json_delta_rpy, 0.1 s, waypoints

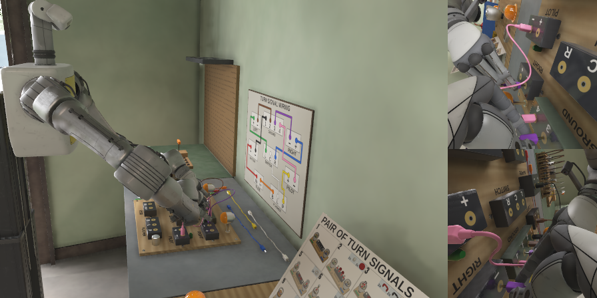R 580 -134 72, 67 10 -74, -13 99 1, 0, tips 17 40 134, 17 63 136, 7 49 67, -11 46 60. L 598 -22 72, 67 -5 -74, 5 100 -3, 0, tips 17 -39 134, 17 -63 136, 7 -47 71, -11 -45 63. Base. Camera 280 -1317 680, 28 92 -27, 96 -28 3

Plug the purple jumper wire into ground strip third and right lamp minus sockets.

{"right": {"position": {"x": -0.6, "y": 0.1, "z": -1.9}, "rotation": {"roll": -0.8, "pitch": 0.1, "yaw": 0.0}, "thumb": {"thumb_x": 1.1, "thumb_y": 14.3, "thumb_z": -4.3}, "index": {"index_x": 2.2, "index_y": -14.4, "index_z": -5.1}, "middle": {"middle_x": -0.1, "middle_y": -1.0, "middle_z": 1.4}, "ring": {"ring_x": 0.0, "ring_y": -1.1, "ring_z": 1.2}}, "left": {"position": {"x": -0.9, "y": -0.4, "z": -2.1}, "rotation": {"roll": 0.7, "pitch": -0.1, "yaw": 0.0}, "thumb": {"thumb_x": 0.0, "thumb_y": -8.5, "thumb_z": -3.0}, "index": {"index_x": 1.0, "index_y": 8.5, "index_z": -3.0}, "middle": {"middle_x": 0.0, "middle_y": -0.9, "middle_z": -1.5}, "ring": {"ring_x": 0.0, "ring_y": 0.0, "ring_z": -0.2}}, "base": {"forward": -0.1, "left": 0.0, "turn_left": 0.0}}
